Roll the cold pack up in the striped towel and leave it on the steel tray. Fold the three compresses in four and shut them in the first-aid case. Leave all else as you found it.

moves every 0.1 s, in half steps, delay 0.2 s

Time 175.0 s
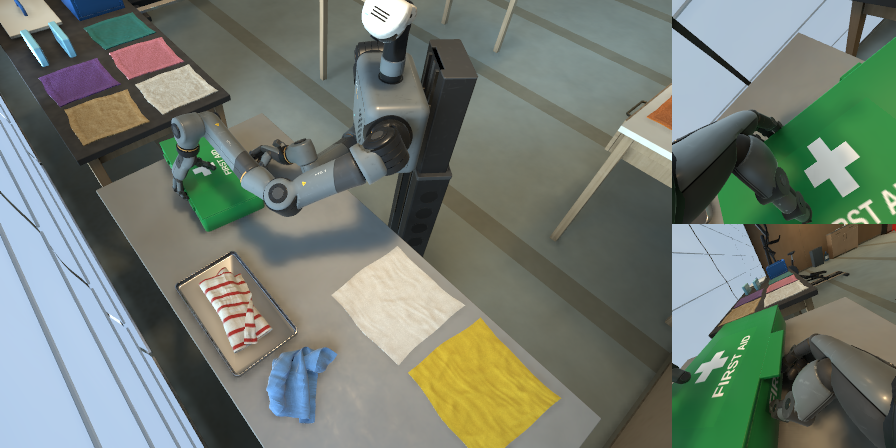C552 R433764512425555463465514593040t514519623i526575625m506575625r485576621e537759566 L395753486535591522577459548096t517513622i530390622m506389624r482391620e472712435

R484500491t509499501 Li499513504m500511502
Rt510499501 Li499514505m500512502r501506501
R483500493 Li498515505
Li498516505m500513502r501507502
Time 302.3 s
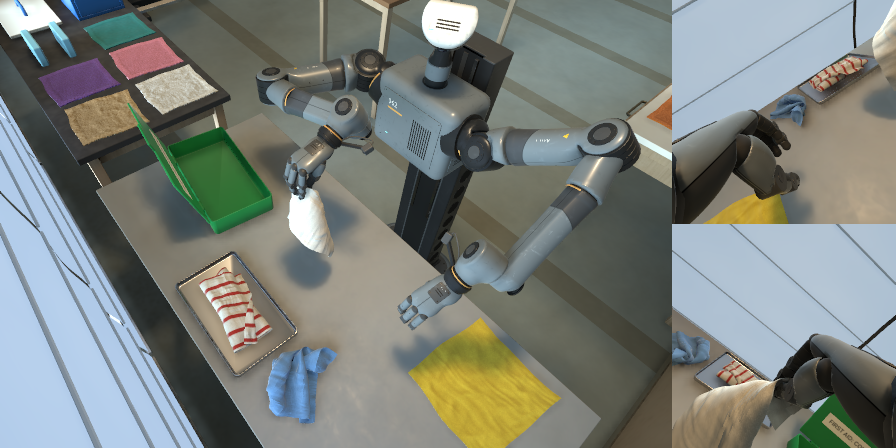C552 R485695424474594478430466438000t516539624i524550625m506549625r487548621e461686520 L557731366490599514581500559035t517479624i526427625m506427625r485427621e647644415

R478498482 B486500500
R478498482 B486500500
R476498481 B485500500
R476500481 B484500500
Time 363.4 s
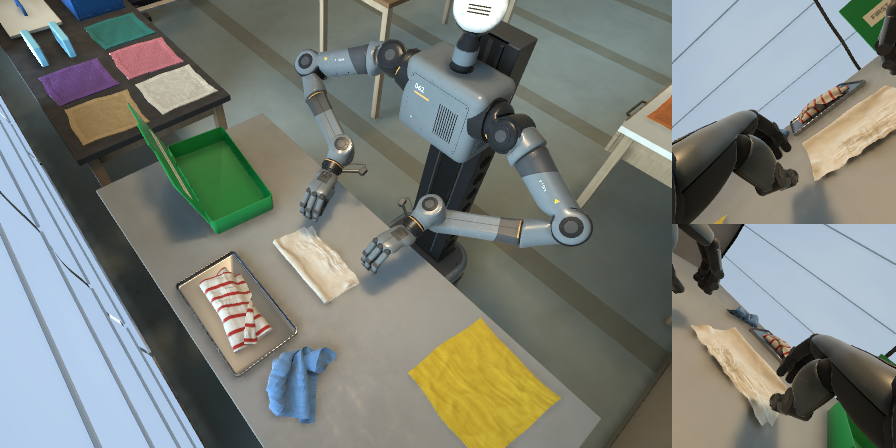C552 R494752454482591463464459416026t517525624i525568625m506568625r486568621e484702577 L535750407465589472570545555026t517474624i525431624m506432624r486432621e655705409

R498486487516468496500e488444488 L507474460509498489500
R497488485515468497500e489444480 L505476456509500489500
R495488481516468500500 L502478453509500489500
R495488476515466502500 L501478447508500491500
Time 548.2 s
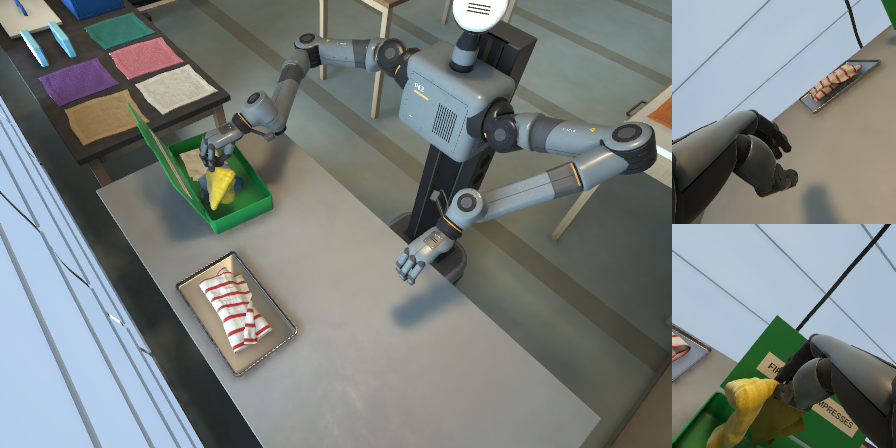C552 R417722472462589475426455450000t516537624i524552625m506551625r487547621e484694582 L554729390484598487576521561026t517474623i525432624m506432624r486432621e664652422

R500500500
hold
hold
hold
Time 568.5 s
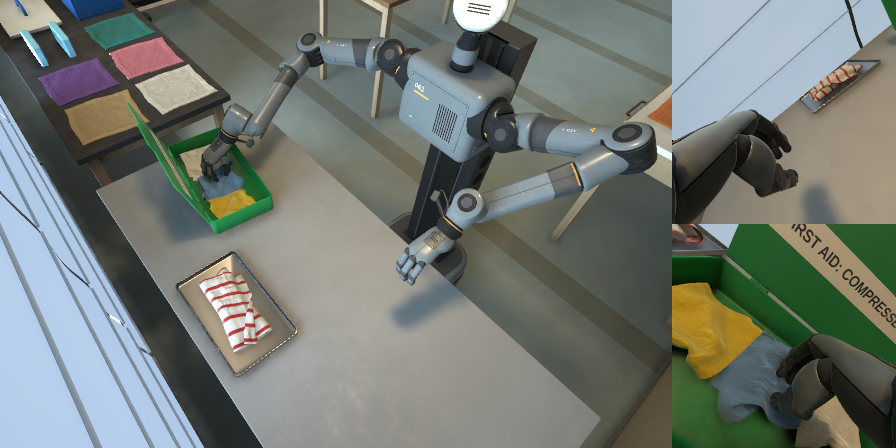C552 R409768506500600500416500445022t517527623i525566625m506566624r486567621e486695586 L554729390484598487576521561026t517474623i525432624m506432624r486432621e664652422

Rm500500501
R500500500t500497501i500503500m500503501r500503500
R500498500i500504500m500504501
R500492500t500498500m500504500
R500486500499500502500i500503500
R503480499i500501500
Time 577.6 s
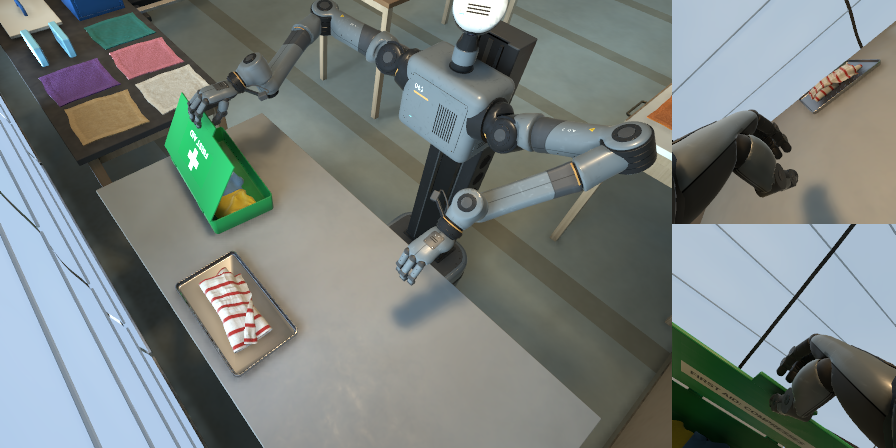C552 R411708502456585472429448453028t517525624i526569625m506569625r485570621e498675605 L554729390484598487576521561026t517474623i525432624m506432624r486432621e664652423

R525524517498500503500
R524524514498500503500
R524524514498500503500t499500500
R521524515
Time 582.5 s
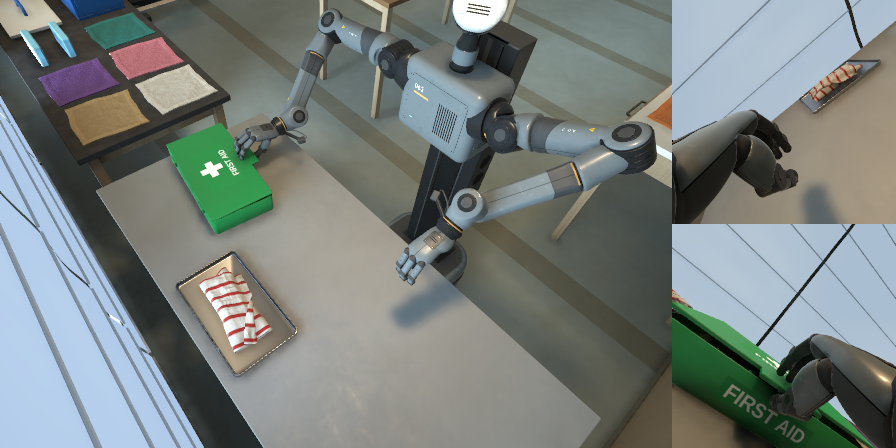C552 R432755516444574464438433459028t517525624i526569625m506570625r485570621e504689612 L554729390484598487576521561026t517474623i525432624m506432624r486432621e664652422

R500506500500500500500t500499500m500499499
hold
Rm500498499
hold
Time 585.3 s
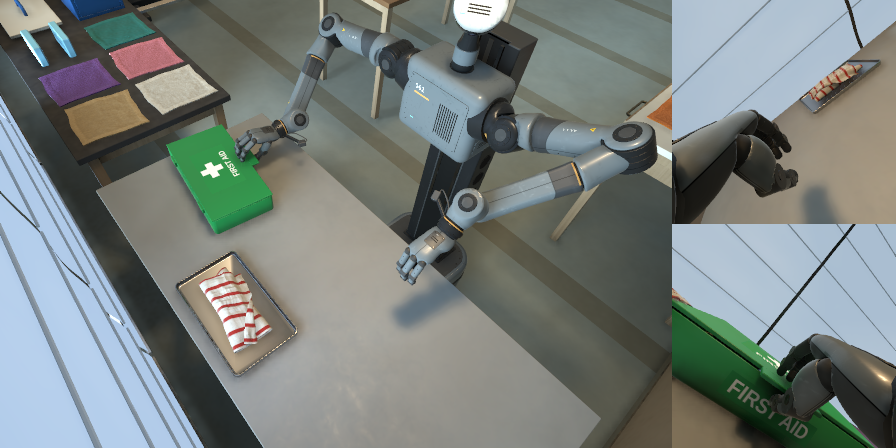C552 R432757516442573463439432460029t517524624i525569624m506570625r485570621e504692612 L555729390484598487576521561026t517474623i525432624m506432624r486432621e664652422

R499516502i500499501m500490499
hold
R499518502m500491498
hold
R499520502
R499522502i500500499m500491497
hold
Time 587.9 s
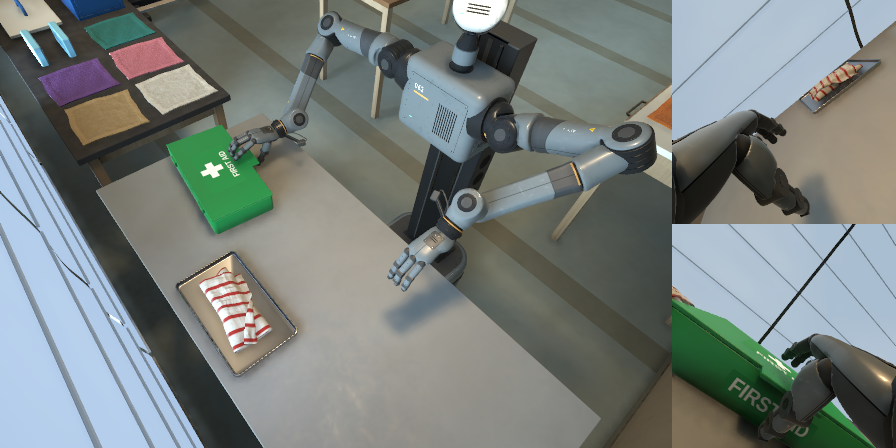C552 R432757516444574463438433459096t516489622i529603624m506606624r482603622e504691612 L555729390484598487576521561096t517511622i529394624m506394625r482397622e664652422

R504500505
R509500508r500501500 Lr500499500
R515498511501500498500
R519498511
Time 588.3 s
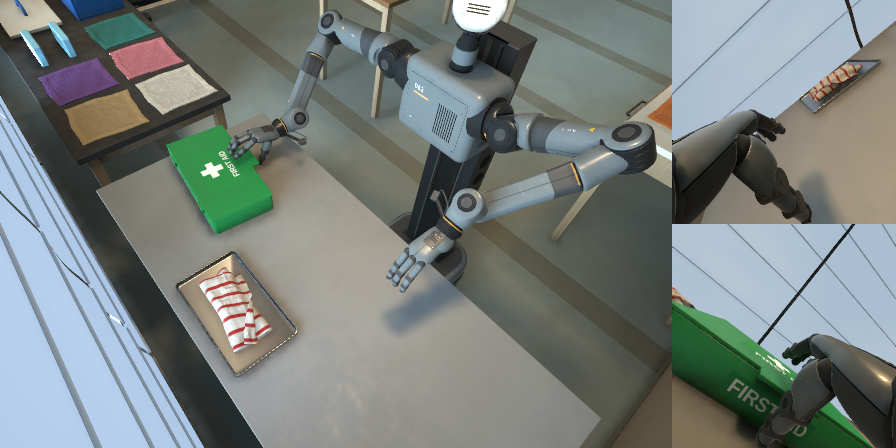C552 R434756517444574464438433459096t516487622i529606624m506608625r482607621e504689613 L554729390484598487576521561096t517513622i529394623m506393625r482393621e664652422

R521498515500500496500
R523498516
R525496517502500497500
R530494515503498495500
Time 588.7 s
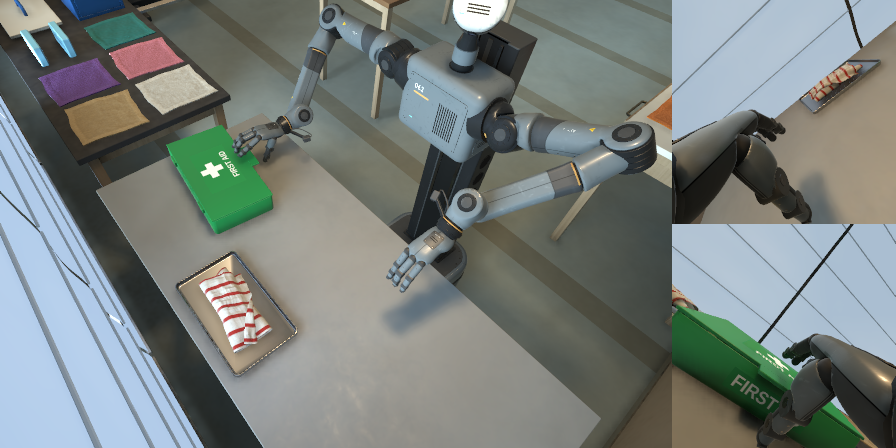C552 R438756520446576464436435459096t516487622i529606624m506608625r482607621e505683614 L554729390484598487576521561096t517513622i529394623m506393625r482393621e664652422

R531492514504498493500
R531488514504500493500
R530482513504500493500
R530478513506500494500
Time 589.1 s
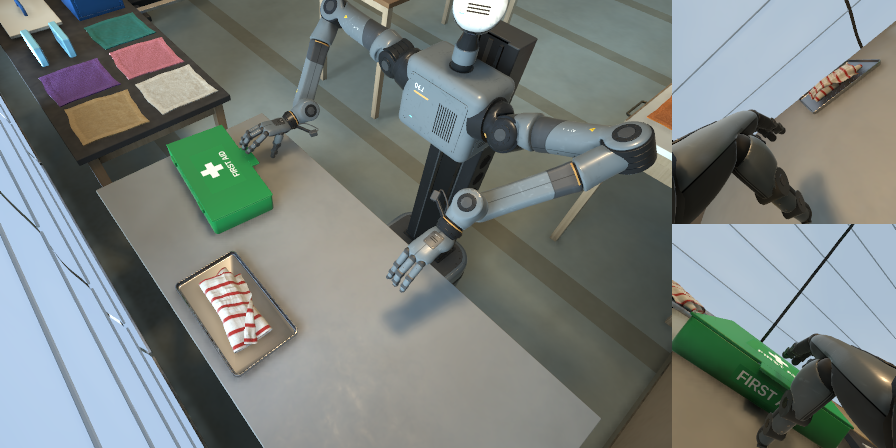C552 R445754523449579465434439457096t516487622i529606624m506608625r482607621e506672613 L554729390484598487576521561096t517513622i529394623m506393625r482393621e664652422

R526476511506500494500
R524476510504500493500
R518474508505500491500
R513474505506500490500
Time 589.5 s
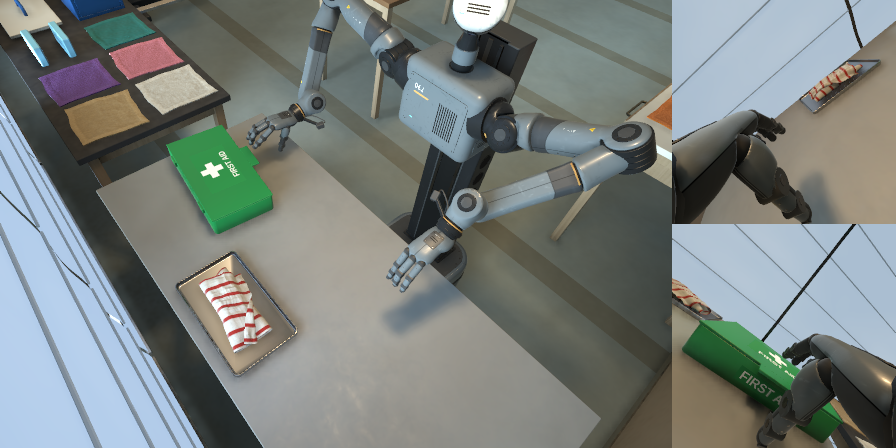C552 R451748526454583468430444455096t516487622i529606624m506608625r482607621e508657607 L554729390484598487576521561096t517513622i529394623m506393625r482393621e664652422

R512472503508500491500e521444475
R512470500508500491500e526452483
R513468498506500490500e532458489
R513468498506500490500e535462492
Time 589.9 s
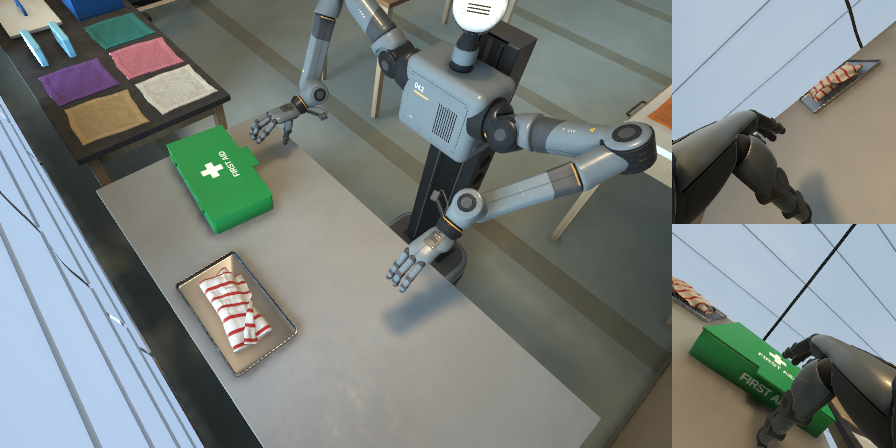C552 R454743527459587473427451452096t516487622i529606624m506608625r482607621e512644601 L554729390484598487576521561096t517513622i529394623m506393625r482393621e664652422

R509466496506500490500e537466496
R509464493505500491500e538472499
R509466493507500492500e535476500
R506468494507500492500e531480499
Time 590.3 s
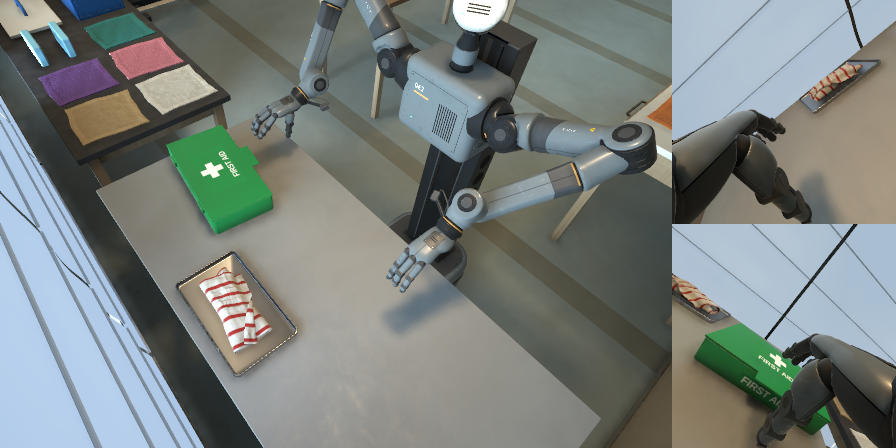C552 R456736526466591476424459451096t516487622i529606624m506607625r482607621e520636600 L554729390484598487576521561096t517513622i529394623m506393625r482393621e664652422

R504474493504500493500e523484500
R501480494503500495500e517490498
R500486496e513494501
R502490497501500498500e510500503
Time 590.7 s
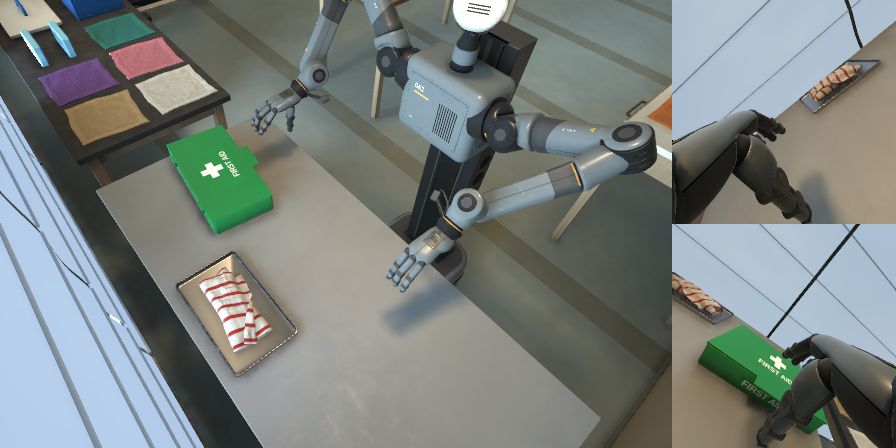C552 R457730525471594480422465449096t516487622i529606624m506607625r482607621e525633600 L554729390484598487576521561096t517513622i529394623m506393625r482393621e664652422

R501494498
hold
hold
hold
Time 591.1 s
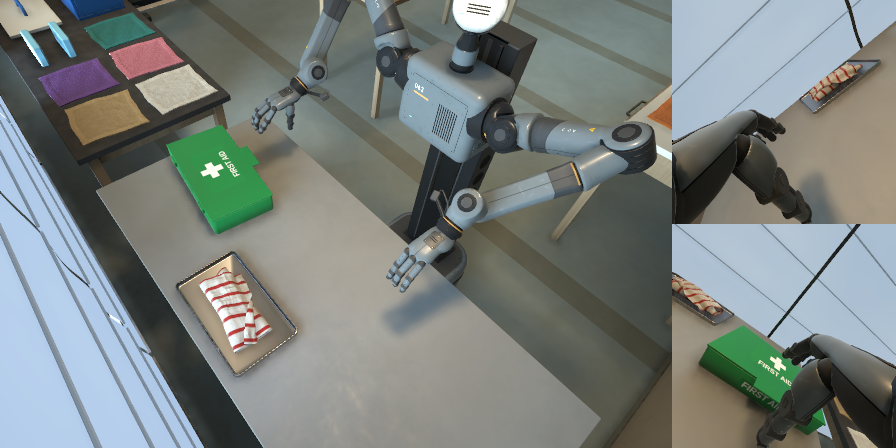C552 R457729524471594480421465449096t516487622i529606624m506607625r482607621e527633601 L554729390484598487576521561096t517513622i529394623m506393625r482393621e664652422

hold
hold
hold
hold
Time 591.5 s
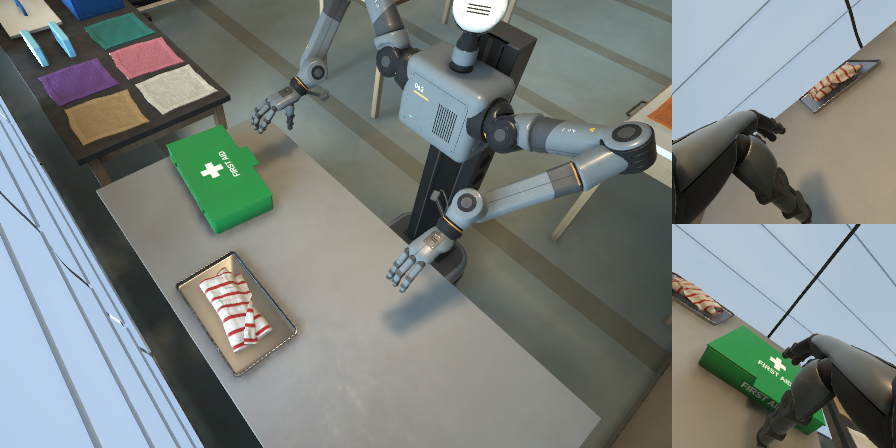C552 R457729524471594480421465449096t516487622i529606624m506607625r482607621e527633601 L554729390484598487576521561096t517513622i529394623m506393625r482393621e664652422

hold
hold
hold
hold
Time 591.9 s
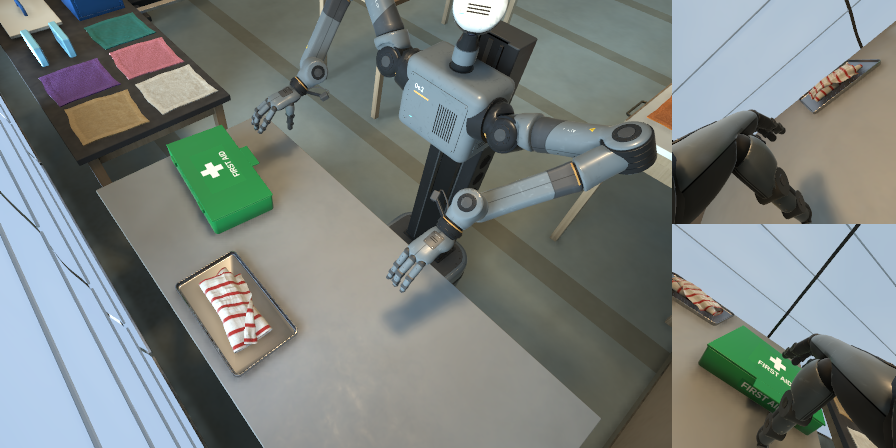C552 R457729524471594480421465449096t516487622i529606624m506607625r482607621e527633601 L554729390484598487576521561096t517513622i529394623m506393625r482393621e664652422

done
